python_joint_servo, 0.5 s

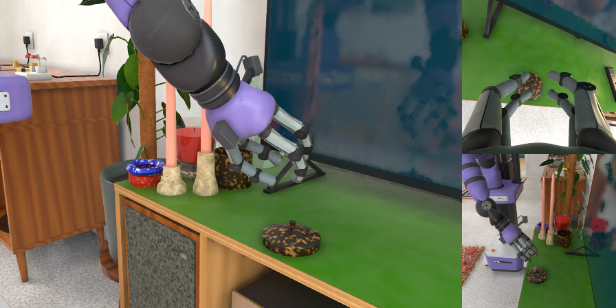R joints -3 59 23 93 -112 -21 114, 603 345 124, 18 68 -71, 93 11 34, 29, tips 18 -23 147, 18 22 147, -18 22 147, -18 -22 147. Torso joints 463. Camera 929 -107 290, -67 70 -26, 72 69 3
arm.servo_j([-0.055, 1.027, 0.409, 1.630, -1.947, -0.358, 1.998])
arm.gripper.move(0.029)
arm.move_thumb(0.018, -0.023, 0.147)
arm.move_index(0.018, 0.022, 0.147)
arm.move_middle(-0.018, 0.022, 0.147)
arm.move_ring(-0.018, -0.022, 0.147)
torso.move(0.463)

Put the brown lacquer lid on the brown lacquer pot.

arm.servo_j([-0.151, 1.117, 0.281, 1.499, -1.940, -0.509, 2.461])
